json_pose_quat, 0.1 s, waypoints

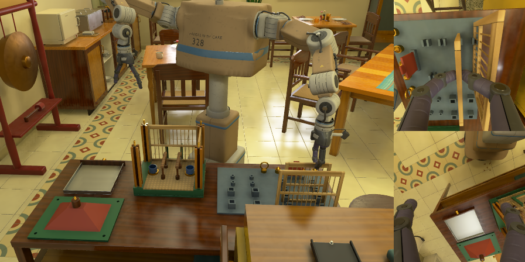R 345 -302 329, 0 -1 -100, 0 100 -1, 126, tips 0 -74 146, 0 74 147. L 386 585 184, 0 0 -100, 90 44 0, 2, tips 0 9 145, 0 -9 146. Base. Camera 1468 713 854, -77 -44 -47, -49 87 -1
{"right": {"position": [0.345, -0.302, 0.329], "rotation": [0.002, 0.000, -1.000, 0.003], "gripper": 0.126, "thumb": [0.000, -0.074, 0.146], "index": [0.000, 0.074, 0.147]}, "left": {"position": [0.386, 0.585, 0.184], "rotation": [0.001, -0.528, -0.849, 0.001], "gripper": 0.002, "thumb": [0.000, 0.009, 0.145], "index": [0.000, -0.009, 0.146]}, "base": [0.000, 0.000, 0.000]}

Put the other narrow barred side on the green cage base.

{"right": {"rotation": [0.000, 0.000, -1.000, -0.001]}, "left": {"position": [0.386, 0.585, 0.214], "rotation": [0.000, -0.524, -0.851, 0.000], "gripper": 0.000, "thumb": [0.000, -0.010, 0.135], "index": [0.000, 0.019, 0.129]}}
